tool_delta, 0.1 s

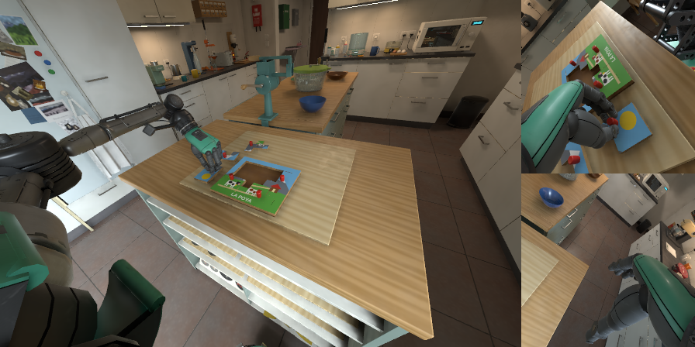R 313 -79 290, 0 100 0, 50 0 86, 96, tips 15 -12 123, 21 106 124, 4 106 125, -13 107 122, -28 104 102. L -204 345 476, 1 100 1, -86 0 51, 8, tips 15 -34 124, 24 -57 125, 6 -57 125, -10 -40 66, -21 -39 60. Base. Head 31 30. Camera 381, -6 62 78, 100 9 0

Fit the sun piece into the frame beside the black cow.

R500500500 L500500501500500500492t500498499i500501500m499501500r500500500l501500499 B500500500
